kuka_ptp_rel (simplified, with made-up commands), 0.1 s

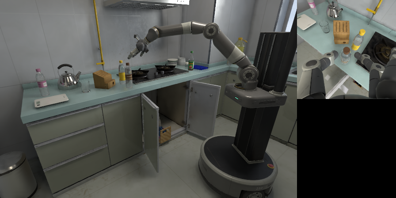R joints 26 38 3 58 -22 40 89, 853 -378 1090, 67 -38 -64, -47 -88 4, 48, tips 0 -37 176, 30 124 157, 0 34 178, -30 125 157. Torso joints 606. Base. Camera 859 1037 1290, -9 -92 -39, -99 11 -3

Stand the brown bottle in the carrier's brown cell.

PTP_REL {A1 0.03, A2 1.52, A3 -0.06, A4 -1.29, A5 0.15, A6 -0.22, A7 -0.09}
GRIP(48.3)
